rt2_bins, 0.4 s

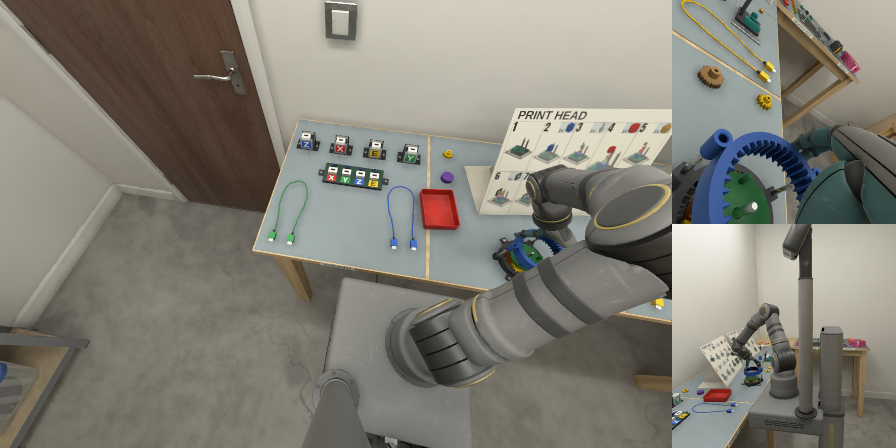R 336 -288 89, -2 -1 -100, -49 -87 2, 81, tips 13 -21 97, 18 99 99, 4 99 100. Base. Camera 2 170 687, 46 9 -89, 19 -98 0

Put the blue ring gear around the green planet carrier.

0 129 128 115 128 128 128 0 128 128 128 128 128 128 128 128 128 128 128 128
